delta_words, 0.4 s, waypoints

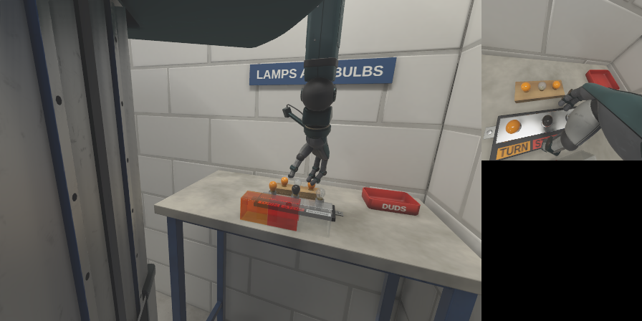R 185 187 598, -40 92 3, 82 34 46, 70, tips 15 4 125, 24 89 125, 6 89 126. Base. Camera 1164, 1 23 97, 100 -3 0

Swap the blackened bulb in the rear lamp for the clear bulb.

R right 6 down 1 away 6 tipnear 1 cw 3 tipleft 2 close 1t500500500i500500500m500500500 B500500500
